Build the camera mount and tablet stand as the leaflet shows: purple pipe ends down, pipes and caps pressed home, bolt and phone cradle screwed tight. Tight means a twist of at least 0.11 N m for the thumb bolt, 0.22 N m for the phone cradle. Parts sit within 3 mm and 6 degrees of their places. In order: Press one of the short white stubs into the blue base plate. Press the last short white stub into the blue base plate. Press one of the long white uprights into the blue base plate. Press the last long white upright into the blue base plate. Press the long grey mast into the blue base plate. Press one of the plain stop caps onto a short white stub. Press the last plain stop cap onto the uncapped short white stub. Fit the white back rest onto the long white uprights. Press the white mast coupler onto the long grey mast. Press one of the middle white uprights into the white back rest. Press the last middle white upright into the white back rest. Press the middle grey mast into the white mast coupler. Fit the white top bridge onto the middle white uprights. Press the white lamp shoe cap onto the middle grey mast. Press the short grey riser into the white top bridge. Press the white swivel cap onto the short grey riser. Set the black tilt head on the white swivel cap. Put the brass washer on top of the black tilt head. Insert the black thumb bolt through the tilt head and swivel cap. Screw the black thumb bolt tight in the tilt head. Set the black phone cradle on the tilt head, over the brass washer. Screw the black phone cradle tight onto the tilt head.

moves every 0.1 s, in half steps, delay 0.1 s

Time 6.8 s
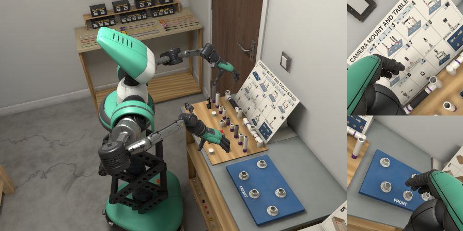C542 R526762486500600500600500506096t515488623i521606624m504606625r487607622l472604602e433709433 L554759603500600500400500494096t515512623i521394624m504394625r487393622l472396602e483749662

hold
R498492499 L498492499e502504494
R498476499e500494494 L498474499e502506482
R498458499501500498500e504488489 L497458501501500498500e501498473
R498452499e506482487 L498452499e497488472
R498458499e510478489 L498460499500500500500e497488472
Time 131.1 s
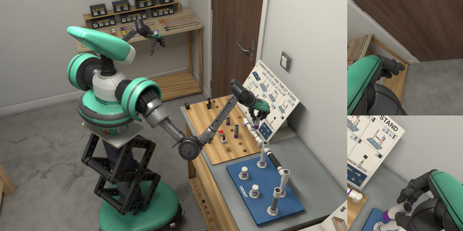C542 R580752517501600501596499527012t516535623i524562625m506562625r490543556l478542551e501762488 L459748683500600499436499423096t515512623i521394624m504394625r487393622l472396602e374750666

R542500392t502519493i498490497
R542500392499502497500t502520492m500489495
R542500392t502521491i498489496
R541498394
R541498394499500497500
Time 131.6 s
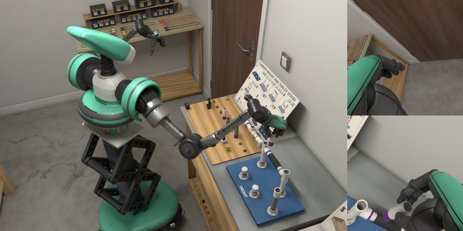C542 R592752487502600501596498527012t516535623i523562625m506562625r490543556l478542551e503755485 L459748683500600499436499423096t515512623i521394624m504394625r487393622l472396602e374750666

R543502394
R542510396498500495500
R534524412
R523542440
R513542469
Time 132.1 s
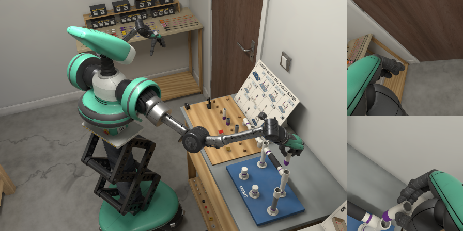C542 R601757464503600502596496527012t516535623i523562625m506562625r490543556l478542551e507743483 L459748683500600499436500423096t515512623i521394624m504394625r487393622l472396602e374750666

R506524489
hold
hold
hold
R494502498499502497500
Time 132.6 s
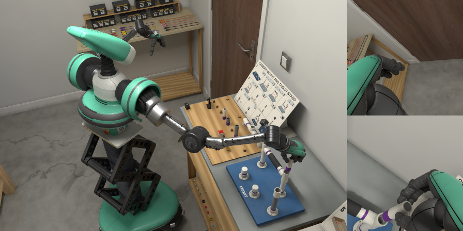C542 R602760462504600501596496527012t516535623i523562625m506562625r490543556l478542551e507744483 L459748683500600499436499423096t515512623i521394624m504394625r488393622l472396602e374750666

R490506499499502496500e487522494
R492508499t501521492i498490497m499488495
R496508501
R499508502
R500508500
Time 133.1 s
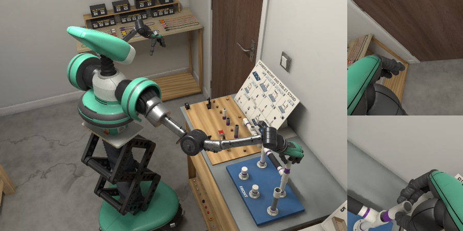C542 R601762462506600500596494526012t516535623i523562625m505562625r490543556l478542551e505748483 L459748683500600499436500423096t515512623i521394624m504394625r487393622l472396602e374750666

R500508500t501519493i499490497
R500508500
R500512500t500517493i499491497m501489495
R498516499i498492497m501490495
R498518499t500516494i498493498m500490496
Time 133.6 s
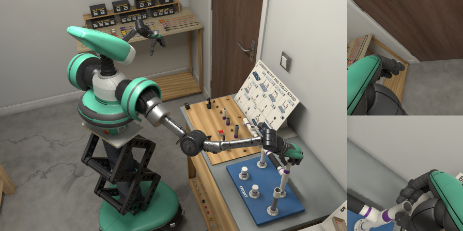C542 R601764462506600500596494526012t516535623i524561625m506562625r490543556l478542551e505749483 L459748683500600499436499423096t515512623i521394624m504394625r487393622l472396602e374750666

R500514500
R500508500t501518493m500490495
hold
hold
Rt501513496i499494498m500492497
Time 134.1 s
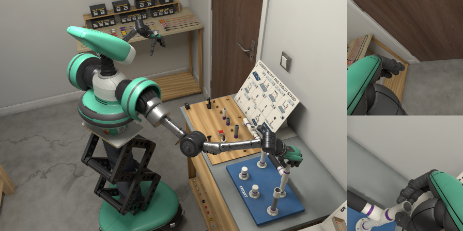C542 R601767462506600500596494526012t516535623i524562625m506563624r490543556l478542551e504751483 L459748683500600499436499423096t515512623i521394624m504394625r488393622l472396602e374750666

Rt500505499i499498499m500497499
Rt500499500i500501500m499500500
Rt500499500m500501500
Rt500499500i500502500m500502500
Rt500499500i500502500m500503500
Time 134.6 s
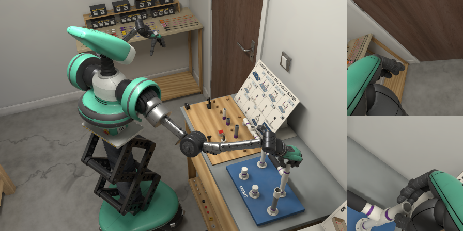C542 R601767462506600500596494526017t515532624i524564625m506564625r490543556l478542551e504751483 L459748683500600499436499423096t515512623i521394624m504394625r487393622l472396602e374750666

Rt500494500i500506500m500506500r500499501l500499501
Rt500490500i500508500m500508500r500499502
Rm500505500r500498506l501498505
Rr500499504l500499503
R499500502r500497504l501499506
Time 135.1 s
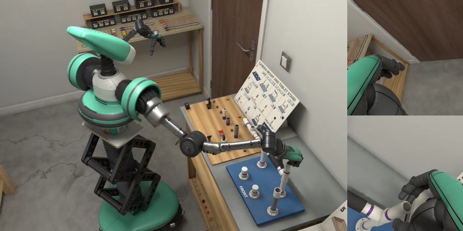C542 R601767462506600500596494526034t515523624i524572625m506572625r490541561l478540555e504751483 L459748683500600499436499423096t515512623i521394624m504394625r487393622l472396602e374750666

R495504513500500506500r500498503
R492506525500500513500t500499501r500499503l501499504
R486508527499500510500
R483512524r500501501
R484518516r500501501
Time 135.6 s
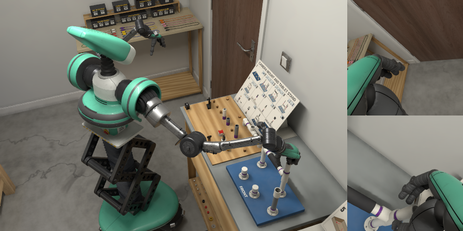C542 R598768467500600500597500526036t515521624i524572625m506572625r490539564l479539559e504751483 L459748683500600499436499423096t515512623i521394624m504394625r487393622l472396602e374750666

R491518508r500501501
R497520501r500501501
R500522500
R500526500
R498532499r499500501
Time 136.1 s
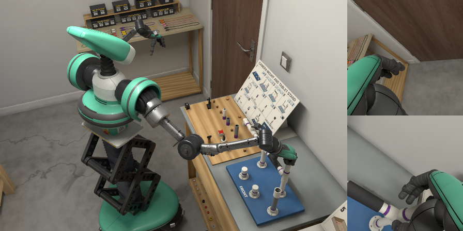C542 R597772468502600499596498526036t515521625i524572625m506572625r490540565l479539559e501757484 L458748684500600499436500423096t515512623i521394624m504394625r487393622l472396602e374750666

hold
hold
R501532498
hold
R498526499
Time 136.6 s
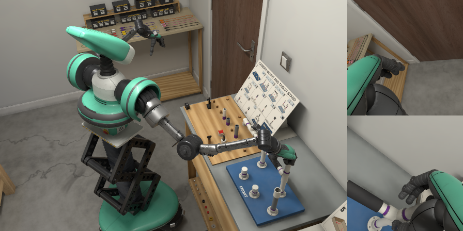C542 R597772468504600498596497526036t515521625i524572625m506572625r490540566l479539560e501757484 L458748684500600499436500423096t515512623i521394624m504394625r488393622l472396602e374750666

R498500499504500508500
R500466500502500505500
R500426506502500501500r500499501
R493402519499500497500r501500500
R481424550499498497500
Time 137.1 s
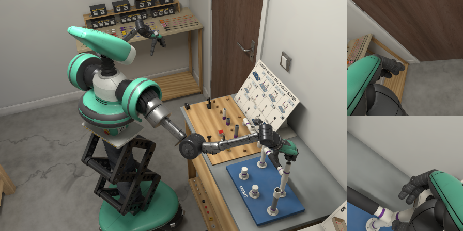C542 R597763469502600499597498526036t515521625i524572625m506572625r490540567l479539560e503754484 L459748683500600499436499423096t515512623i521394624m504394625r488393622l472396602e374750666

R472464581
R469504597502496501500
R469526602e475550511
R467536601501496503500
R465536602
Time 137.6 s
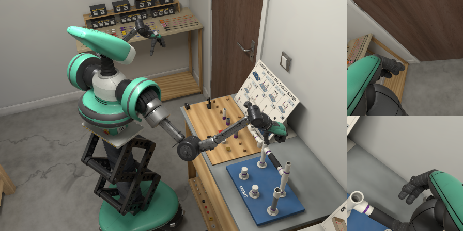C542 R589759493503600498596497528036t515521625i524572625m506572625r491540566l479539560e499762486 L459748683500600499436499423096t515512623i521394624m504394625r487393622l472396602e374750666

R465534602501496503500
R467534603
R467534603502496501500
R467534601502496501500
R467534601503496503500
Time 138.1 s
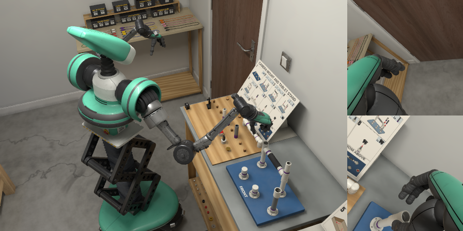C542 R581767517503600498595498531036t515521625i524572625m506572625r491540566l479539560e495770490 L459748683500600499436499423096t515512623i521394624m504394625r487393622l472396602e374750666

R467532601
R467532601502496501500
R467532601502496501500
R467532601
R467532601501496503500
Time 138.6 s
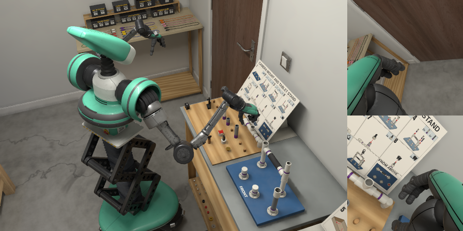C542 R572776545502600499594499533036t515521625i524572625m506572625r491540566l479539560e492776496 L459748683500600499436500423096t515512623i521394624m504394625r487393622l472396602e374750666

R467532601
R467532601502496501500
R467532601
R467532601502496501500
R467532601
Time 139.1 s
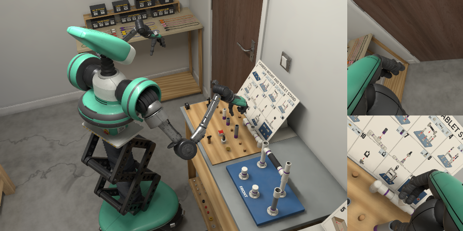C542 R564784569501600499593499536036t515521625i524572625m506572625r491540566l479539560e494778502 L459748683500600499436500423096t515512623i521394624m504394625r487393622l472396602e374750666

R467532601502496501500
R468532599
R467534595502496501500
R474538576
R482538553
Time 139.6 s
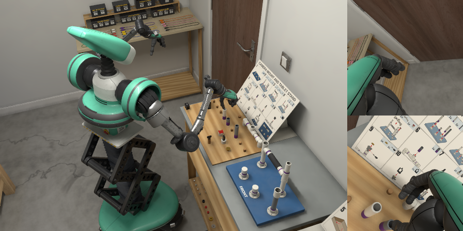C542 R555794596500600499592500539036t515521625i524572625m506572625r491540566l479539560e497781517 L459748684500600499436499423096t515512623i521394624m504394625r487393622l472396602e374750666

R491524526502500501500
R497508509
hold
hold
hold
hold
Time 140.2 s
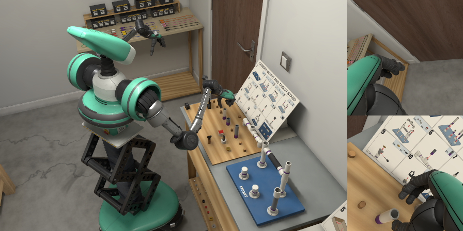C542 R554797599500600500592500539036t515521625i524572625m506572625r491540566l479539560e496782519 L459748683500600499436500423096t515512623i521394624m504394625r487393622l472396602e374750666

R498520499
R498540499e492504487
R498548499
R499542497
R498526499
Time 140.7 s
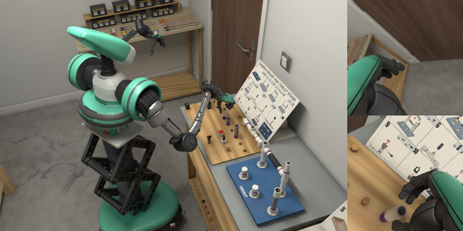C542 R553804599500600500592500539036t515521625i524572625m506572625r491540566l479539560e494783517 L459748683500600499436499423096t515512623i521394624m504394625r487393622l472396602e374750666

hold
R500500500
hold
Rt500503500i500497500m500498500
Rt500509500i500492500m500492500
Rt500511500i500488500m500489500
Rt500509498i499496499m500497499r499500499l500500499
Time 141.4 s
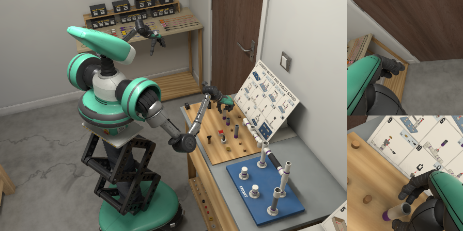C542 R553807599500600500592500539030t515525625i524569625m506569625r491540566l479539560e493784516 L459748683500600499436499423096t515512623i521394624m504394625r488393622l472396602e374750666

Rt500501500i499499500m500499500r499500500l500501500
Rt500500499i499499500m500499500
Rt501513496i499491498m500493498r500500499l500500499
Rt503527489i498485495m500487494r500500497l500500497
R500494500t504535483i498482493m499484492
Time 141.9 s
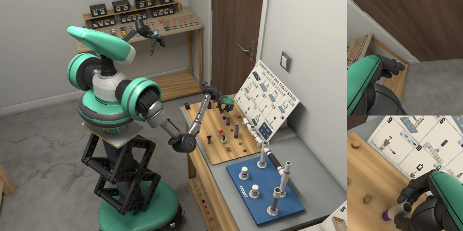C542 R553807599500600500592500539014t516533623i523562625m506562624r490540565l479539559e493784516 L459748683500600499436499423096t515512623i521394624m504394625r487393622l472396602e374750666

R500464500t504532485r500500497l501501497
R501430498t503530486m499485493r500500497
R505406485t503528488i496484494m500486494l501501498
R512400466t502525489i496485494m501488495r500500497l500500498
R523414438t502521491i496486495m501490496l500500498
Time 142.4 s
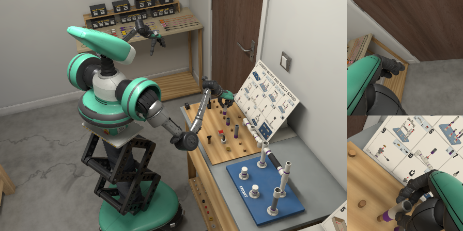C542 R554795598500600500592499539011t516536623i525562625m504561624r490540561l479540555e497782518 L459748684500600499436499423096t515512623i521394624m504394625r487393622l472396602e374750666

R531434416t502518493i497488496m501492497r500501497l500500498
R536450400t501516494i498490496m501493497l500501498
R540456397t501514495i498490497r500501498
R540458395499500497500t501513496r500501498l500501499
R540460395m500493497
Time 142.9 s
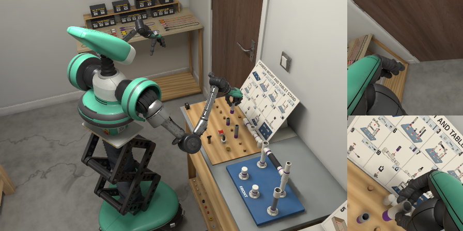C542 R562778577500600501592500539012t516535623i524562625m506562625r490541558l478541552e500777508 L459748683500600499436499423096t515512623i521394624m504394625r488393622l472396602e374750666

R538460397t501515495r500501499
R538460395r500502499
R540460395
R540462395501500498500
R540460397t501517494
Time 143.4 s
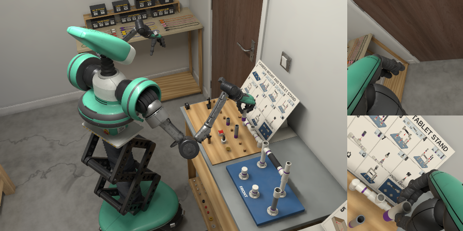C542 R572768550501600501592499539013t515534624i524561625m506561624r490543556l478542551e499773499 L459748683500600499436499423096t515512623i521394624m504394625r487393622l472396602e374750666

R538460397
R540460395498500499500
R540462395i498490496
R540464395499500497500
R537474399
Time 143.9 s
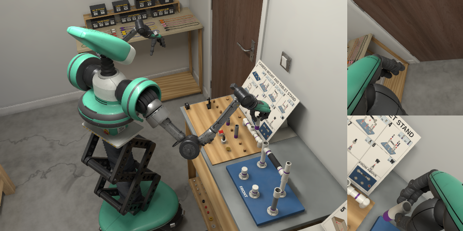C542 R583758523502600502592498539013t515534624i523561625m506561624r490543556l478542551e502767494 L459748683500600499436499423096t515512623i521394624m504394625r487393622l472396602e374750666

R529502421t502518493m500493497
R519528450t502520493i498489497m500492497
R508530475i498489496
Ri498488496
Rt501519493
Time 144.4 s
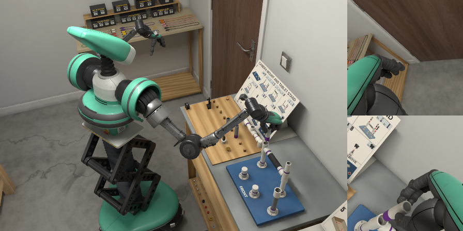C542 R590759506503600502592497539013t516534623i523562625m506562624r490543556l478542551e502764492 L459748683500600499436499423096t515512623i521394624m504394625r487393622l472396602e374750666

Rt501518493i498489496
Rt501516494m500493497
R496504499i499490496
R492508497503502499500
R494510498
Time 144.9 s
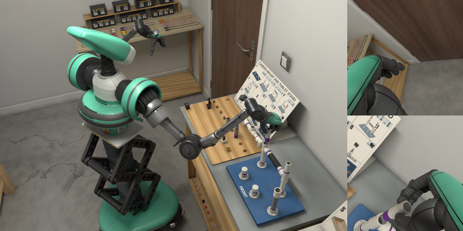C542 R589760506503600501592497539013t515534624i524561625m506562624r490543556l478542551e501765492 L459748683500600499436499423096t515512623i521394624m504394625r487393622l472396602e374750666

R498508499t501517494
R500508500t501518493i497490497m500492497
R500508500
R498508499t502518493
R498508499i498489496
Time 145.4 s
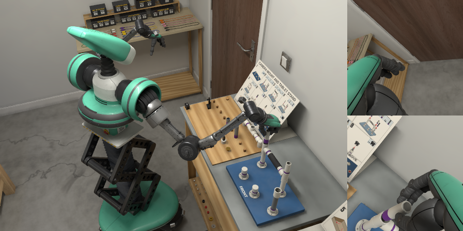C542 R589762506503600503592496538013t515534623i523562625m506562625r490543556l478542551e500766492 L459748683500600499436499423096t515512623i521394624m504394625r487393622l472396602e374750666

R500512500
R500516500
R500518500
R500516500
hold
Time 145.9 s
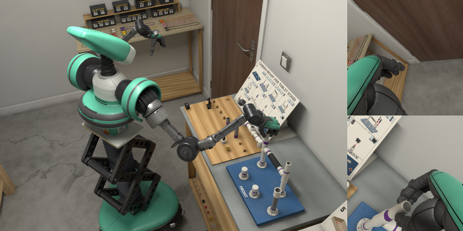C542 R589766505504600502592496538013t516534623i523562625m506562625r490543556l478542551e499768493 L459748683500600499436499423096t515512623i521394624m504394625r487393622l472396602e374750666

hold
hold
Rt500509497i499494498m500496498
Rt499500500i500499500m500499500
Rt500499500i500501500m500501500
Rt500499500i500502500m500502500
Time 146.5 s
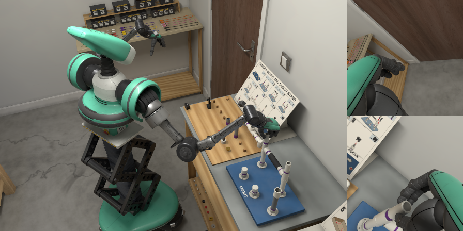C542 R589767505504600502592496538014t515533624i524562625m506562625r490543556l478542551e499769493 L459748683500600499436499423096t515512623i521394624m504394625r487393622l472396602e374750666

Rt500499500i500503500m500503500
Rt500498500i500503500m500503500
Rt500491500i500508500m500508500r500498504l501498502
Rr500499503l500499503
Rt500493500r500498507l500498506
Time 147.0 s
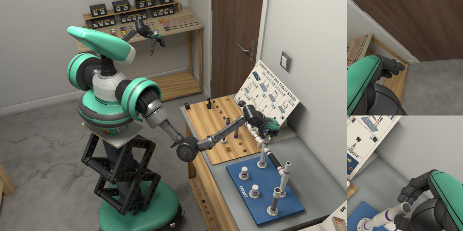C542 R589767505504600503592496538023t515529624i524567625m506567625r490543557l478541552e499769493 L459748683500600499436499423096t515512623i521394624m504394625r487393622l472396602e374750666

Rr500500504
R496502507499500504500r500500504l500500503
R490504518496500507500r500500502l501500502
R485508526
R478510526497500503500r500500502
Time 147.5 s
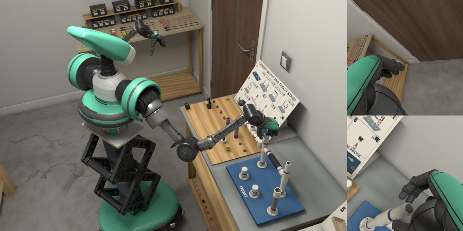C542 R587767508501600501592499538035t515522624i524572625m506572625r490541564l479539558e498769493 L459748683500600499436499423096t515512623i521394624m504394625r487393622l472396602e374750666

R481514519r500499502l500500501
R489516509
R495520502
R497522501
R500522500
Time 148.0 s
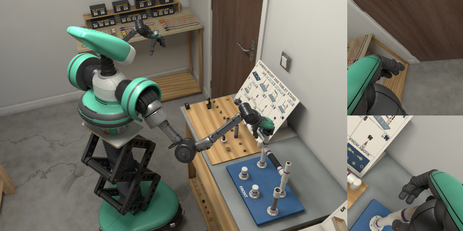C542 R584771511500600500592500538035t515522624i524572625m506572625r490540566l479539559e496772494 L459748683500600499436499423096t515512623i521394624m504394625r488393622l472396602e374750666

R498528499
R498530499
R501530498r499500501
hold
R501530498
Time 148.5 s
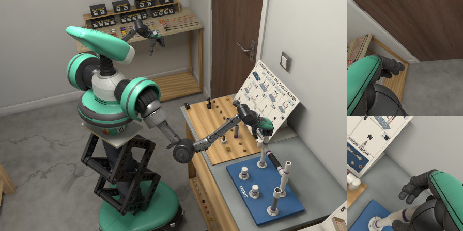C542 R584772511503600499592497539035t515522624i524572625m506572625r490541566l479539559e494773494 L458748684500600499436500423096t515512623i521394624m504394625r487393622l472396602e374750666

hold
R500514500
R500484500502500507500r500499501
R501446504501502503500
R498408512501504498500
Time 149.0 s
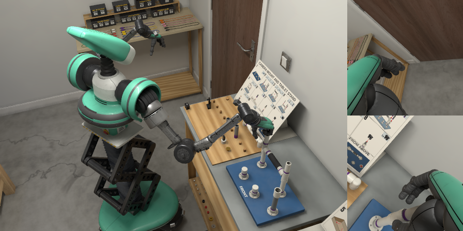C542 R584770511501600499592499538035t515522624i524572625m506572625r490540567l478539560e495773494 L459748683500600499436499423096t515512623i521394624m504394625r487393622l472396602e374750666

R486422533501512498500r500500499e525468494
R472474562501524498500
R466526581502530501500
R466554586501532503500
R469564584501532503500
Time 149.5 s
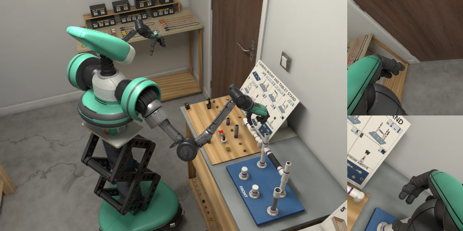C542 R579762524503600499598498522035t515522624i524572625m506572625r490540566l479539559e498770494 L459748683500600499436500423096t515512623i521394624m504394625r487393622l472396602e374750666

R468566582501532503500
R468564582504532501500
R468564582504532501500
R467566584502530501500
R468568582501530503500
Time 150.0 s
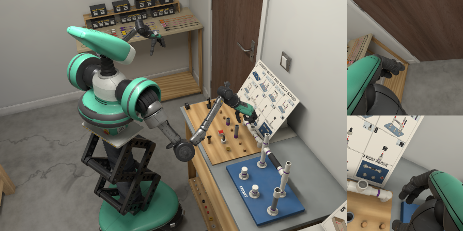C542 R570779546501600499600499492035t515522624i524572625m506572625r490540566l479539559e493778500 L459748683500600499436500423096t515512623i521394624m504394625r487393622l472396602e374750666

R471566571501526503500
R481558550502520501500
R488542530502512501500
R494520513
hold
